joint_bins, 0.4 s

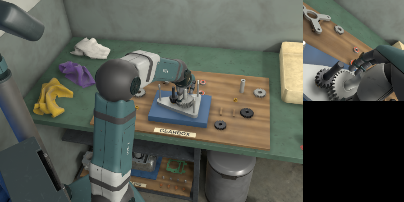R joints -29 13 115 16 3, 516 270 92, -2 3 -100, 90 44 0, 60, tips 15 8 124, 24 82 126, 6 82 125. Torso joints 479. Base. Camera -69 -478 930, 37 64 -67, 83 -55 -7

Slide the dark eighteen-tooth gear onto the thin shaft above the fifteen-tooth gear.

109 102 132 149 124 186 128 127 128 128 132 128 128 132 128 128 128 128 128
